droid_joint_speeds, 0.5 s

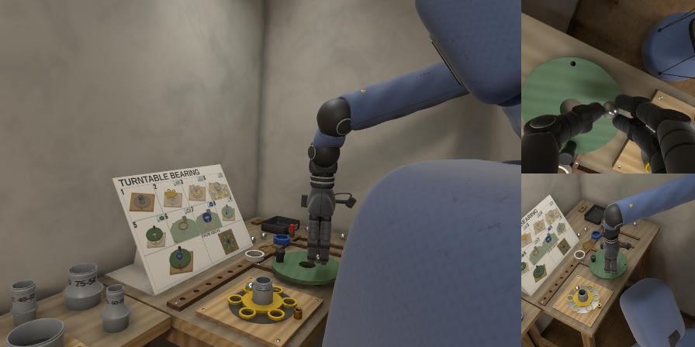R joints 133 27 -119 124 -64 28 32, 605 -80 86, 0 -1 -100, -88 48 -1, 13, tips 0 -18 176, 15 18 178, -15 17 178. Torso joints 491. Base. Camera -158 345 417, 94 -32 -15, -32 -95 4

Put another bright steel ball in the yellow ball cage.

[0.00, -0.31, 0.26, 0.18, 0.15, -0.01, -0.21, 1.00, 0.000, 0.000, 0.000, 0.000, 0.000, 0.000, 0.000, 0.000, 0.000, -0.001, 0.000, 0.000, 0.000]
